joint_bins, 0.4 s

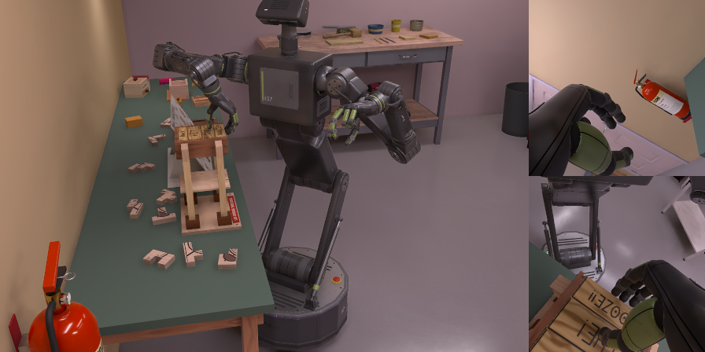R joints 109 24 -95 92 129 -92 -66, 389 -69 335, 11 -30 -95, -71 64 -28, 44, tips 15 17 125, 21 77 126, 4 76 125, -13 77 122, -28 78 109. L joints -1 49 47 128 82 -71 -29, 412 389 388, 68 0 -73, -61 55 -57, 33, tips 15 -23 124, 24 -71 125, 6 -71 125, -10 -40 66, -21 -39 59. Torso joints 455. Base. Camera 1683 933 952, -76 -48 -44, -52 85 -3

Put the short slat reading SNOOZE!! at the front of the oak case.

133 122 134 127 134 125 136 117 128 128 128 129 128 128 128 128 128 128 128 128 128 128 128 128 128 128 128 128 128 128 225 128 152 128 128 104 128 128 105 128 128 128 128 128 128 128 128 128 128 128
